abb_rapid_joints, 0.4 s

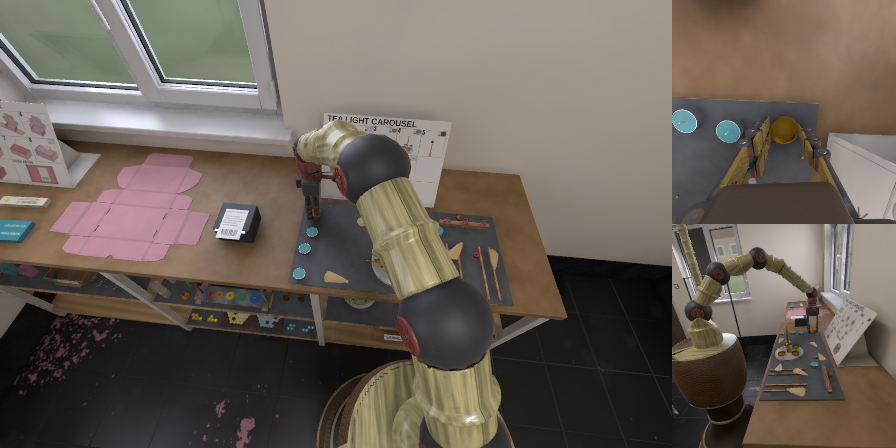R joints -23 40 25 65 0 50 -67, 687 285 36, 0 0 -100, 100 0 0, 44. Torso joints 185. Base. Camera 52 197 865, 57 1 -82, 2 -100 0
MoveAbsJ [-23.4,39.6,24.7,64.9,0.0,50.3,-66.5], vmax, fine, tool0;
g_MoveTo 44.1;
Set_torso [184.6];
Set_base [0.0,0.0,0.0];

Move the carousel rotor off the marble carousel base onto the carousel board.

MoveAbsJ [-23.1,33.1,23.8,68.4,0.2,53.8,-67.6], vmax, fine, tool0;
g_MoveTo 34.5;
